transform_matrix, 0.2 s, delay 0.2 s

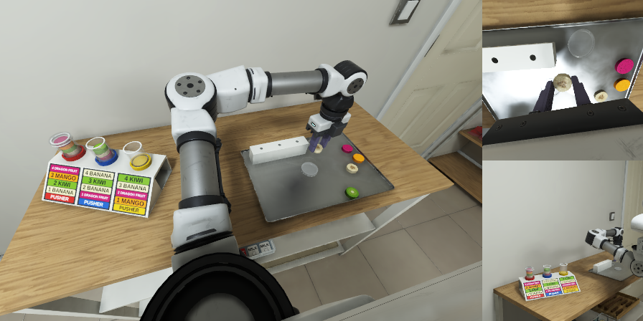R 608 -379 70, 1 0 -100, 16 -99 1, 34. Base. Head -15 49. Camera 245 -21 505, 63 -17 -75, -26 -97 0
matrix: 0.987 0.159 0.010 0.608 0.159 -0.987 -0.005 -0.379 0.009 0.006 -1.000 0.070; gripper: 0.034
base: 0.000 0.000 0.000
head: -0.265 0.853

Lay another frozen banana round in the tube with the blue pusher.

matrix: 0.987 0.158 0.006 0.624 0.158 -0.987 -0.002 -0.285 0.006 0.003 -1.000 0.112; gripper: 0.032
